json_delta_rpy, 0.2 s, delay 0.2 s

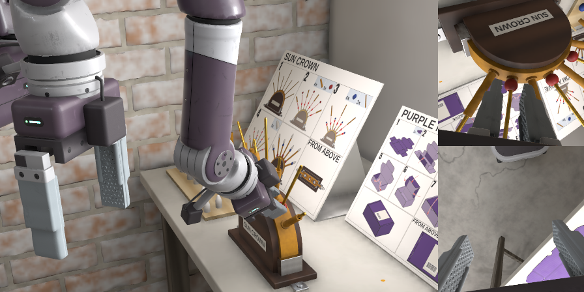R 334 -104 1074, 0 0 -100, 0 100 0, 94. L 377 324 900, 17 76 -63, -54 61 59, 23. Base. Camera 653 -516 1317, -37 86 -34, 92 38 -5

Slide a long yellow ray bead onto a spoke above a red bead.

{"right": {"position": {"x": 0.0, "y": -0.3, "z": 0.0}}, "left": {"position": {"x": -37.1, "y": 25.9, "z": -4.1}, "rotation": {"roll": -2.8, "pitch": -3.4, "yaw": 2.4}}}
